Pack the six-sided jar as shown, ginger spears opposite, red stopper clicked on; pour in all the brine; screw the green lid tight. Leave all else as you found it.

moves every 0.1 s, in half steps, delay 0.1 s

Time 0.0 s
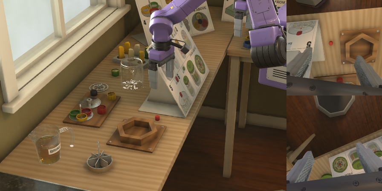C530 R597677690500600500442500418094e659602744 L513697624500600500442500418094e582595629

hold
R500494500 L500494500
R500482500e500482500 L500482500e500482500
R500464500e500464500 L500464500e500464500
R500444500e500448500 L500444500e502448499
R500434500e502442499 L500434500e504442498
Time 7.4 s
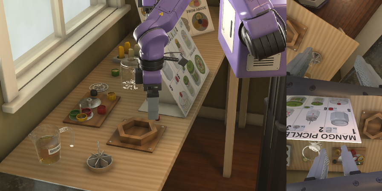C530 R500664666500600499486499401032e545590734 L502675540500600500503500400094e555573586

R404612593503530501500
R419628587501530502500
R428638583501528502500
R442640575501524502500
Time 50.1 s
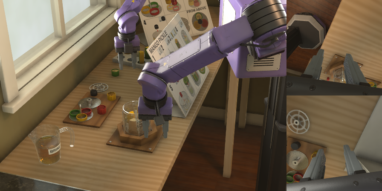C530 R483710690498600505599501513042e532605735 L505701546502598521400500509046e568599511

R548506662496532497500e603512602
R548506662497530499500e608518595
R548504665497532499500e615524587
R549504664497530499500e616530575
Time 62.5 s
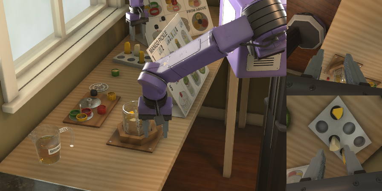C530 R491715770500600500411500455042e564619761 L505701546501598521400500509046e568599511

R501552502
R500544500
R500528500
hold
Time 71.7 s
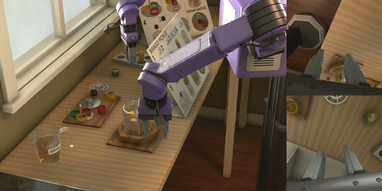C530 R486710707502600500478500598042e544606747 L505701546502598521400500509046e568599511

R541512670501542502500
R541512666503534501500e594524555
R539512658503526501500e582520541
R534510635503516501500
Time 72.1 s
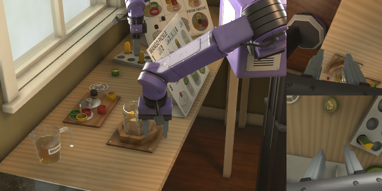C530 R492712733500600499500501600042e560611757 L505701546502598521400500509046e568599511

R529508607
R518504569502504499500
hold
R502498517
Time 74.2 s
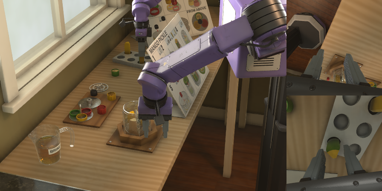C530 R496725750500600500506500600029e563619761 L505701546502598521400500509046e568599511

hold
R500500500
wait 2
R500478500
R499454494
R495426473
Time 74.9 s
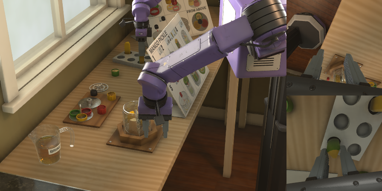C530 R496724750500600500506500600028e564618761 L505701546502598521400500509046e568599511

R489414445
R484418405500498500500
R475428371501496502500
R472442347500494504500
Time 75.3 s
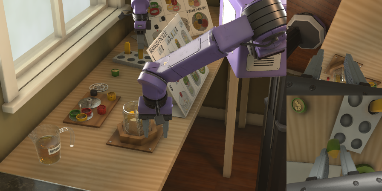C530 R494711741499600500505500600028e563610758 L505701546501598521400500509046e568599511

R470448338500492504500
R469452333498490505500e428458448
R470454331498490505500
R471456328498490505500
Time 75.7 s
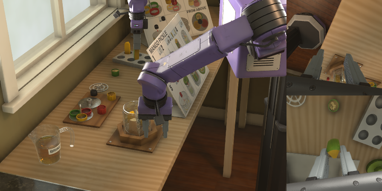C530 R490702716497600501501499600028e552603750 L505701546502598521400500509046e568599511

R470458326497490506500
R470460326497490506500
R468462327497490506500
R468462327497490506500
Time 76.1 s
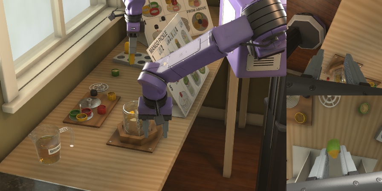C530 R485696690494600501496499600028e540598737 L505701546502598521400500509046e568599511

R469462324497490506500e431480389
R471464323497490506500e437484384
R477466322497490506500e443490378
R484472323497490506500e450496377
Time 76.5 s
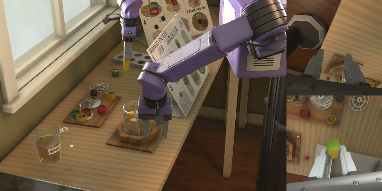C530 R481690663491600500491499600028e529595719 L505701546502598521400500509046e568599511

R495478322497490506500
R504484322497490506500
R515488321
R522492322497494504500
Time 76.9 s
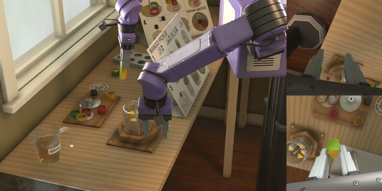C530 R480687636488599499485499599028e523596699 L505701546502598521400500509046e568599511

R528500328497494504500
R525520354
R521544385
R513572430e490544429
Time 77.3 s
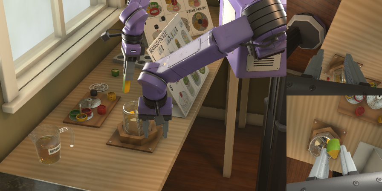C530 R484687610487599499483499598028e521601680 L505701546502598521400500509046e568599511

R504594464
R499608489
R498612496
R498598501
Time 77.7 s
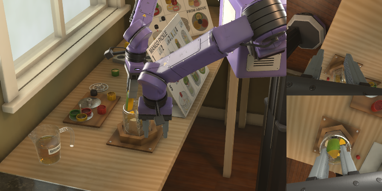C530 R486702603487599498482500598028e519609673 L505701546501598521400500509046e568599511

R498580501
R498562501
R498550501
R500532500
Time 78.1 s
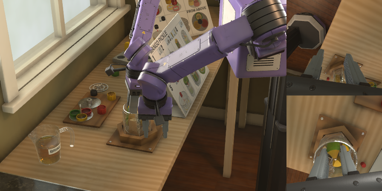C530 R486715603487599498482500598028e517616671 L505701546502598521400500509046e568599511

hold
hold
hold
R501500502
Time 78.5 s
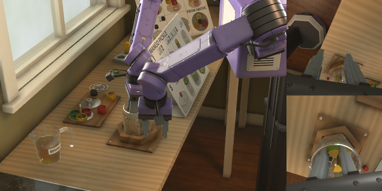C530 R486718603487599497482500598028e517617671 L505701546502598521400500509046e568599511

hold
hold
R498500501500500500510
R500500500500500500504
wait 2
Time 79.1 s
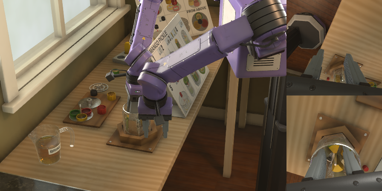C530 R486718603487599497482500598037e517617671 L505701546502598521400500509046e568599511

hold
hold
hold
hold
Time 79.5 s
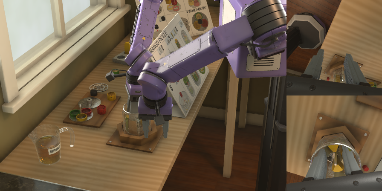C530 R486718603486599497482500598032e517617671 L505701546502598521400500509046e568599511

hold
hold
R505486502
R513470502
R522456504
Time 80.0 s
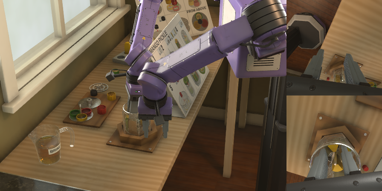C530 R486716603487599497482500598032e517616671 L505701546502598521400500509046e568599511

R531446507
R524434508
R508426516500498500510e514448527
R483434536500492500500e508456541
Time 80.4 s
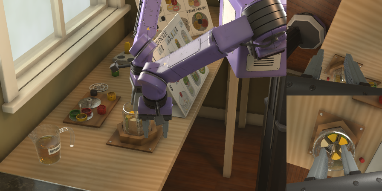C530 R490707605486599497482500598033e519609675 L505701546502598521400500509046e568599511

R461452563501484497500
R440478597501472497500
R427500624503462496500
R425514643503448496500
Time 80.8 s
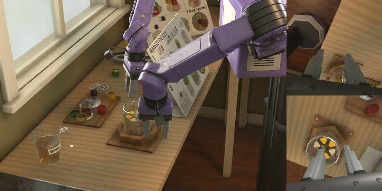C530 R482701617487599496470500595042e518605686 L505701546501598521400500509046e568599511

R431518653503436496500
R445516662503428496500
R460514665503424496500
R478514669504424495500e527508621
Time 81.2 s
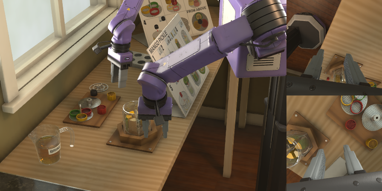C530 R472704641491599493438500579042e517608706 L505701546502598521400500509046e568599511

R490514672504424495500e536506617
R503512674505426497500
R512512674505428497500
R518512673505428497500
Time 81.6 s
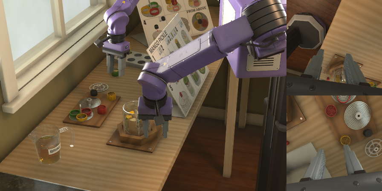C530 R471706668496600493412500548042e524609725 L505701546502598521400500509046e568599511

R518512673505428497500
R518512673505428497500
R516510674506428499500
R516510674506428499500
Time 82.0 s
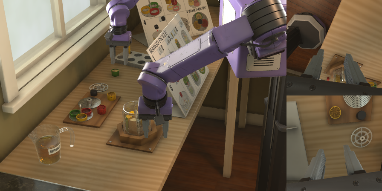C530 R473708695499600494401500511042e534611741 L505701546502598521400500509046e568599511

R516510674507428501500
R517510676507428501500
R517510676507428501500
R515510675507428501500e555518541
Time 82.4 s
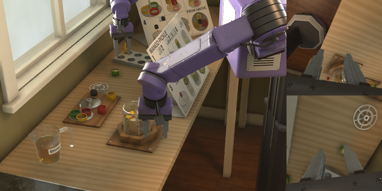C530 R476709723500600496404499472042e545615751 L505701546502598521400500509046e568599511

R515510675507430501500
R513510676505434502500
R515510675505442502500
R513510672504454500500
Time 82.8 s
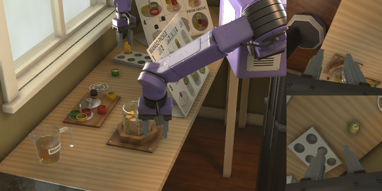C530 R478711750500600498420499439042e553619757 L505701546502598521400500509046e568599511

R513508663504466500500
R510506639
R508504611503490501500
R503500571
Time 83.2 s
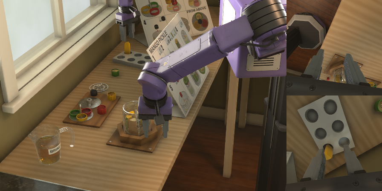C530 R480713773500600499430499428042e555623759 L505701547501598521400500509046e568599511

R500498538
hold
hold
hold
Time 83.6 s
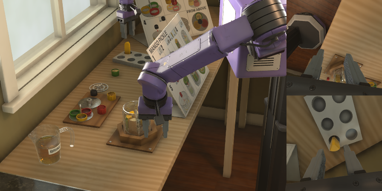C530 R480713777500600500431500428042e554624759 L505701546502598521400500509046e568599511

hold
R499514503500498500500
R497530504
R497546504
R497554504
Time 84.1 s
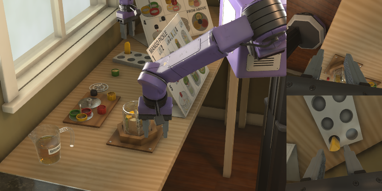C530 R480715778500600500431500427042e552625758 L505701546501598521400500509046e568599511

R499552503
R499546503
R500530500
hold
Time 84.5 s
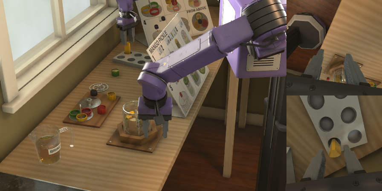C530 R479723778500600500431500427042e549628757 L505701546502598521400500509046e568599511

hold
hold
hold
R500500500500500500482
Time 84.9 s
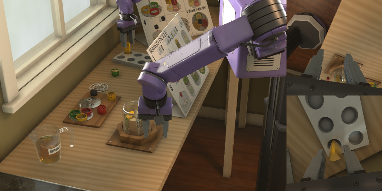C530 R479725778500600500431500427042e549628757 L505701546502598521400500509046e568599511

hold
hold
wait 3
R499476498
R499452494
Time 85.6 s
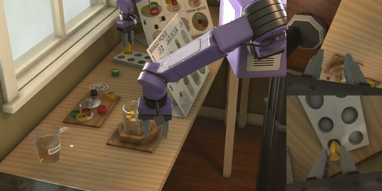C530 R479725778500600500431500427028e549628757 L505701546502598521400500509046e568599511

R500424473500506500500
R501410445500514500500
R502416404502532499500
R503428368502548499500e528454501
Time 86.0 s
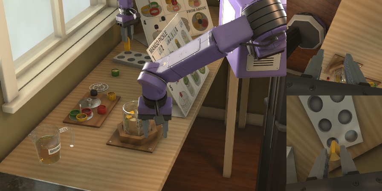C530 R479714774499600500429499430028e555623759 L505701547502598521400500509046e568599511

R502446343503568501500
R502458330503586501500
R502466326501600502500
R503470325501608502500
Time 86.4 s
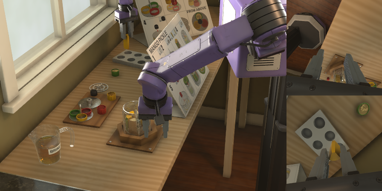C530 R479705750499600502408500460028e556616758 L505701546502598521400500509046e568599511

R502472323501610502500
R504474322503612501500
R503476320502612499500
R503476320502612499500
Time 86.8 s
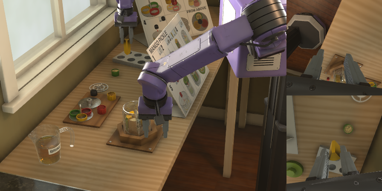C530 R480700723500600504402499518028e548609751 L505701546502598521400500509046e568599511

R503478320502610499500
R503476320502610499500
R503476320499608498500
R502474318499608498500e429478402
